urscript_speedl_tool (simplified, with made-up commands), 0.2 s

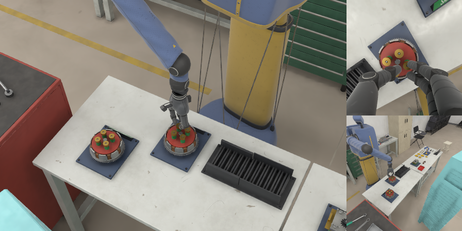R -17 1610 1220, -1 100 0, -40 0 92, 13, tips 0 -19 177, 15 17 178, -15 17 178. Base. Camera 1749, -2 79 62, 100 3 0

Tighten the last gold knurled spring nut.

speedl(in_tool([-0.004, 0.022, 0.021, 0.00, 0.01, -1.06]), a=5)
rq_move(232)
set_thumb([0.000, 0.000, 0.000])
set_index([0.000, 0.000, 0.000])
set_middle([0.000, 0.000, 0.000])
set_base([0.000, 0.000, 0.00])
